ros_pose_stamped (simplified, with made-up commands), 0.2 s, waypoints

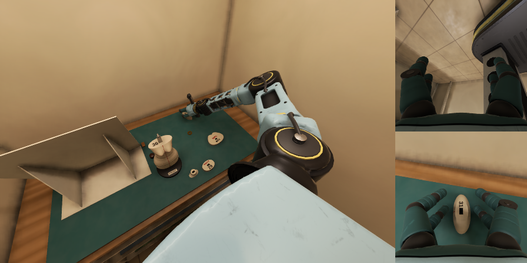R 612 -466 908, 79 -4 -61, -5 -100 0, 49, tips 19 -33 131, 19 33 131, -19 32 131, -19 -33 131. L -78 289 505, -42 -12 -90, 62 -76 -19, 112, tips 19 66 131, 19 -66 131, -19 -66 131, -19 66 131. Base. Head -46 50. Camera 105 -56 1478, 44 -46 -77, -72 -70 0
right_pose: {position: {x: 0.6121, y: -0.4663, z: 0.9076}, orientation: {x: 0.897, y: -0.022, z: 0.441, w: 0.011}}
right_gripper: {position: 0.0494}
right_thumb: {thumb_x: 0.0185, thumb_y: -0.0328, thumb_z: 0.1306}
right_index: {index_x: 0.0186, index_y: 0.0328, index_z: 0.1310}
right_middle: {middle_x: -0.0186, middle_y: 0.0322, middle_z: 0.1308}
right_ring: {ring_x: -0.0186, ring_y: -0.0329, ring_z: 0.1309}
left_pose: {position: {x: -0.0784, y: 0.2886, z: 0.5051}, orientation: {x: -0.911, y: -0.347, z: 0.223, w: 0.018}}
left_gripper: {position: 0.1117}
left_thumb: {thumb_x: 0.0186, thumb_y: 0.0661, thumb_z: 0.1311}
left_index: {index_x: 0.0186, index_y: -0.0661, index_z: 0.1310}
left_middle: {middle_x: -0.0186, middle_y: -0.0661, middle_z: 0.1310}
left_ring: {ring_x: -0.0186, ring_y: 0.0661, ring_z: 0.1310}
base: {forward: 0.0000, left: 0.0000, turn_left: 0.000}
head: {pan: -0.797, tilt: 0.880}

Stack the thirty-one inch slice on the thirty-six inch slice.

right_pose: {position: {x: 0.6109, y: -0.4663, z: 0.8925}, orientation: {x: 0.897, y: -0.022, z: 0.441, w: 0.011}}
right_gripper: {position: 0.0438}
right_thumb: {thumb_x: 0.0185, thumb_y: -0.0318, thumb_z: 0.1306}
right_index: {index_x: 0.0186, index_y: 0.0308, index_z: 0.1310}
right_middle: {middle_x: -0.0186, middle_y: 0.0302, middle_z: 0.1308}
right_ring: {ring_x: -0.0186, ring_y: -0.0309, ring_z: 0.1309}
left_pose: {position: {x: -0.0785, y: 0.2888, z: 0.5050}, orientation: {x: -0.911, y: -0.347, z: 0.224, w: 0.017}}
base: {forward: -0.0001, left: -0.0002, turn_left: -0.001}
